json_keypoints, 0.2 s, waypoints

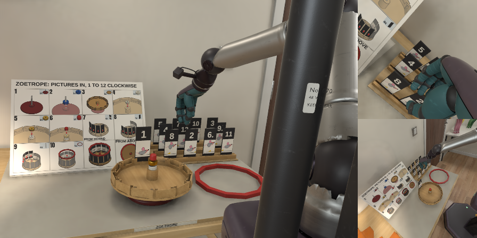R 618 222 180, 0 -1 -100, 90 44 0, 17, tips 15 30 124, 21 63 125, 4 62 125, -12 63 122, -28 65 109. Base. Camera -407 314 460, 96 -7 -26, -5 -100 8
{"arm": {"points": [617.9, 222.2, 299.8, 600.9, 213.3, 179.9, 634.5, 229.8, 179.8], "thumb": [15.2, 30.3, 124.2], "index": [20.9, 63.2, 125.5], "middle": [3.6, 62.3, 125.2], "ring": [-12.5, 63.4, 121.8], "little": [-28.0, 65.3, 109.4]}, "base": [0.0, 0.0, 0.000]}

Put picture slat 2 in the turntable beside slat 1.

{"arm": {"points": [657.7, 200.1, 284.8, 640.2, 191.5, 164.9, 674.5, 207.7, 164.8], "thumb": [14.7, 29.8, 124.2], "index": [20.9, 63.9, 125.0], "middle": [3.6, 62.8, 124.9], "ring": [-12.5, 63.7, 122.0], "little": [-27.9, 65.4, 109.4]}}
